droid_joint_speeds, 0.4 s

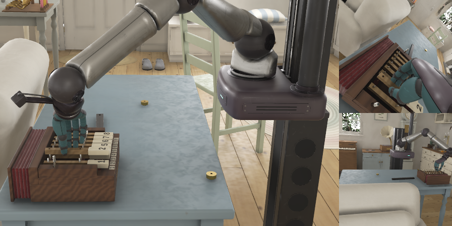R joints -43 64 -6 55 -29 85 129, 568 283 896, 0 -5 -100, 16 -99 5, 7, tips 15 35 124, 21 58 125, 4 56 125, -13 54 121, -28 55 109. Torso joints 694. Base. Camera 371 1419 1431, -5 -93 -36, -100 4 2

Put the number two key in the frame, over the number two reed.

[0.00, 0.03, 0.00, -0.01, 0.00, -0.02, 0.01, 1.00, 0.000, 0.000, 0.000, 0.000, 0.000, 0.000, 0.000, 0.000, 0.000, 0.000, 0.000, 0.000, 0.000, 0.000, 0.000, 0.000, 0.000, 0.000, 0.000]
